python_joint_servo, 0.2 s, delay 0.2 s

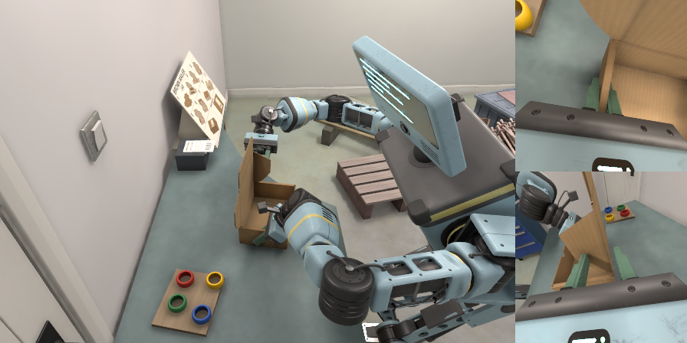R joints 103 60 -64 93 -39 55 -66, 578 -201 136, 17 94 -31, 98 -18 0, 43. L joints 131 20 -103 108 -126 72 -93, 574 16 27, 61 -11 -78, -18 -98 0, 9. Torso joints 305. Base. Camera 553 731 864, 2 -78 -63, -100 0 -2
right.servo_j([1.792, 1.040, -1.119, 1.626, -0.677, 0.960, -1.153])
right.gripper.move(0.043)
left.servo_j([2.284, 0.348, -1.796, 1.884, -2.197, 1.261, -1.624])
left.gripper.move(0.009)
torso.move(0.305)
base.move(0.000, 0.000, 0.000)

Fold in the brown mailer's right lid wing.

right.servo_j([1.845, 0.906, -1.128, 1.512, -0.697, 1.024, -1.127])
right.gripper.move(0.018)
left.servo_j([2.278, 0.348, -1.802, 1.891, -2.227, 1.256, -1.608])
left.gripper.move(0.000)
